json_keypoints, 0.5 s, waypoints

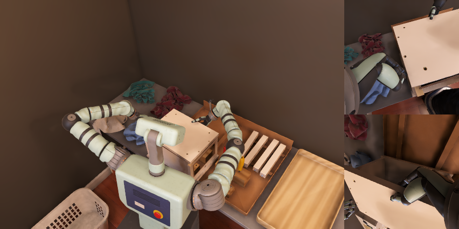R 548 66 213, -62 78 -9, 12 -2 -99, 11, tips 14 14 104, 18 37 104, 4 37 104. L 396 290 229, -30 -47 -83, -95 6 30, 0, tips 18 -37 67, 14 -40 104, 5 -37 62. Base. Camera -439 -452 1373, 60 40 -69, 48 -87 -9
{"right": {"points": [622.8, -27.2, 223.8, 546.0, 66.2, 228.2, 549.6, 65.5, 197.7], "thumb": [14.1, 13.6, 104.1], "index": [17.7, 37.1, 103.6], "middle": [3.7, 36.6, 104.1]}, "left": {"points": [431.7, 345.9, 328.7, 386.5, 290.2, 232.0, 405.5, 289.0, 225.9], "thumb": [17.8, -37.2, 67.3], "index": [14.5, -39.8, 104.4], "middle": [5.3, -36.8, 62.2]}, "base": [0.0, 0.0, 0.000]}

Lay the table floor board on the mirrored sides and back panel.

{"right": {"points": [614.4, -24.8, 225.0, 536.8, 67.3, 223.1, 539.3, 66.8, 203.2], "thumb": [19.8, 66.5, 75.1], "index": [10.4, 2.6, 71.5], "middle": [6.5, 13.7, 82.9]}, "left": {"points": [420.7, 344.1, 329.2, 375.5, 288.4, 232.5, 394.5, 287.1, 226.4], "thumb": [17.8, -37.3, 67.1], "index": [13.8, -39.7, 104.4], "middle": [4.4, -36.4, 62.3]}}
